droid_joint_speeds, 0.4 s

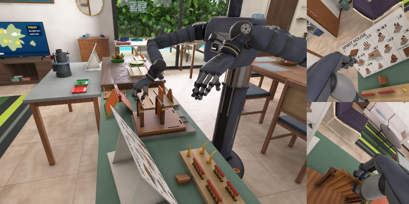R joints 75 25 -95 91 35 -80 94, 611 -95 188, 5 -3 -100, 95 -31 6, 1, tips 15 38 124, 24 53 125, 6 53 125, -10 43 56, -22 42 51. L joints 73 67 -60 111 64 -78 42, 550 320 382, 0 0 -100, -100 0 0, 96, tips 15 12 123, 21 -106 124, 4 -106 125, -13 -107 122, -28 -104 102. Torso joints 765. Base. Camera 1028 725 632, -47 -76 -44, -85 52 1

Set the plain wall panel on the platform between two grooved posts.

[-0.12, -0.04, -0.03, -0.11, -0.11, 0.09, 0.04, 1.00, 0.000, 0.000, 0.000, 0.000, 0.000, 0.000, 0.000, 0.000, 0.000, 0.000, 0.000, 0.000, 0.000, 0.000, 0.000, 0.00, 0.00, 0.00, 0.00, 0.00, 0.00, 0.00, 0.00, 0.000, 0.000, 0.000, 0.000, 0.000, 0.000, 0.000, 0.000, 0.000, 0.000, 0.000, 0.000, 0.000, 0.000, 0.000, 0.000, 0.000, 0.000, 0.000]
